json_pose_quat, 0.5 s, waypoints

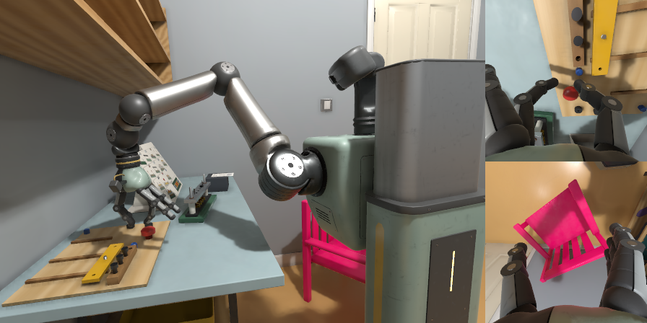R 485 -429 134, 0 0 -100, 0 100 0, 126, tips 0 -75 145, 23 74 147, 0 74 147, -23 74 147. L 195 608 96, -2 -5 -100, 33 94 -5, 24, tips 0 22 145, 23 -102 129, 0 -20 146, -23 -103 129. Base. Camera -491 492 338, 95 -26 -15, -27 -96 -6
{"right": {"position": [0.485, -0.429, 0.134], "rotation": [0.001, 0.000, -1.000, -0.001], "gripper": 0.126, "thumb": [0.000, -0.075, 0.145], "index": [0.023, 0.074, 0.147], "middle": [0.000, 0.074, 0.147], "ring": [-0.023, 0.074, 0.147]}, "left": {"position": [0.195, 0.608, 0.096], "rotation": [0.004, -0.167, -0.986, 0.025], "gripper": 0.024, "thumb": [0.000, 0.022, 0.145], "index": [0.023, -0.102, 0.129], "middle": [0.000, -0.020, 0.146], "ring": [-0.023, -0.103, 0.129]}, "base": [0.000, 0.000, 0.000]}

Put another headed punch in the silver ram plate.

{"left": {"position": [0.143, 0.640, 0.074], "rotation": [0.006, -0.167, -0.986, 0.023], "index": [0.023, -0.101, 0.130], "middle": [0.000, -0.021, 0.146], "ring": [-0.023, -0.102, 0.130]}}
